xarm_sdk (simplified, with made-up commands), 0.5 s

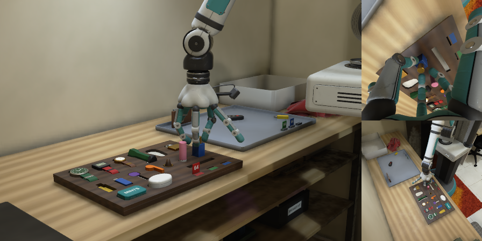R 459 161 850, 0 -1 -100, 21 98 0, 34, tips 0 -25 147, 113 -36 129, 14 21 147, -15 21 147, -113 -37 129. Base. Camera -108 1140 1179, 52 -82 -24, -85 -53 -1
arm.set_servo_cartesian([459.3, 160.8, 849.7, -179.8, 0.3, 167.7])
arm.set_gripper_position(184)
arm.move_thumb(0.0, -24.7, 147.0)
arm.move_index(112.6, -36.3, 129.3)
arm.move_middle(14.5, 20.6, 147.1)
arm.move_ring(-14.8, 20.6, 146.8)
arm.move_little(-112.8, -37.0, 129.1)
base.move(0.0, 0.0, 0.0)

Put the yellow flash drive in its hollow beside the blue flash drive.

arm.set_servo_cartesian([459.4, 104.3, 891.7, -179.9, 0.0, 165.4])
arm.set_gripper_position(174)
arm.move_thumb(0.0, -24.0, 147.1)
arm.move_index(112.9, -36.3, 129.0)
arm.move_middle(14.1, 19.9, 147.2)
arm.move_ring(-14.5, 20.0, 146.8)
arm.move_little(-112.7, -37.0, 129.2)
